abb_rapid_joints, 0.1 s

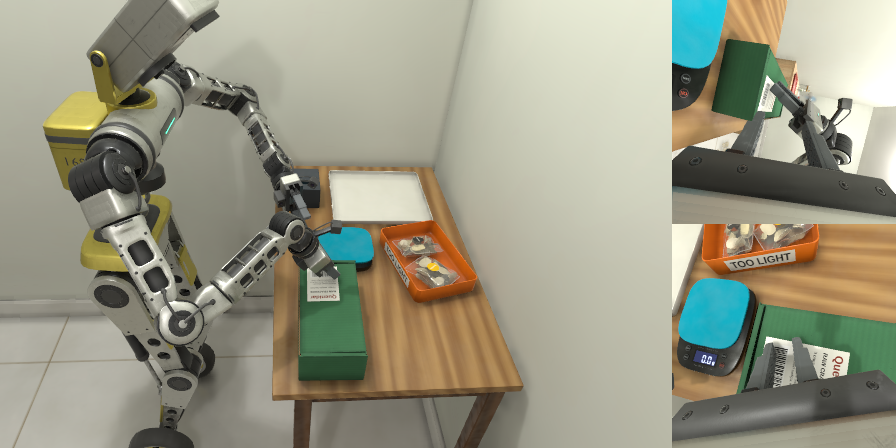R joints 30 30 -42 110 -149 77 22, 492 -106 111, 51 26 -82, 45 -89 0, 23. L joints 44 51 -80 114 7 -2 -49, 418 13 159, 44 -87 -23, 3 -24 97, 50. Torso joints 468. Base. Camera 452 -982 971, 4 77 -63, 100 1 7
T_ROB_R: MoveAbsJ [29.7,30.1,-41.6,110.1,-148.6,77.1,21.6], vmax, fine, tool0;
T_ROB_R: g_MoveTo 23.3;
T_ROB_L: MoveAbsJ [44.0,50.9,-80.0,114.4,7.0,-2.1,-48.6], vmax, fine, tool0;
T_ROB_L: g_MoveTo 50.4;
Set_torso [468.2];
Set_base [0.0,0.0,0.0];

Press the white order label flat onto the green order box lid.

T_ROB_R: MoveAbsJ [28.6,29.9,-42.2,108.5,-149.7,74.7,21.1], vmax, fine, tool0;
T_ROB_L: MoveAbsJ [44.1,50.8,-80.2,114.1,7.1,-1.9,-48.5], vmax, fine, tool0;
